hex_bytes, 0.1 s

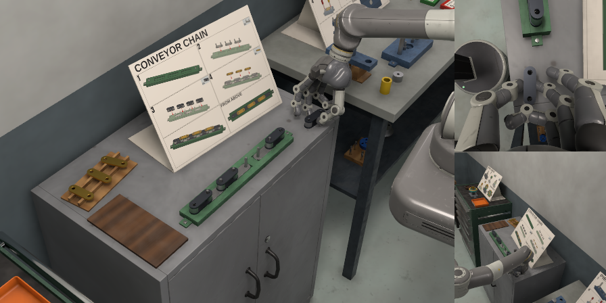R 251 1185 1466, -30 91 -27, -66 0 75, 16, tips 0 -23 175, 30 39 178, 0 16 179, -30 -25 119. Base. Camera 1210, 0 67 74, 100 0 0

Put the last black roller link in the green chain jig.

800800800800800800FEA80080280D800800800800800800800800800800800800
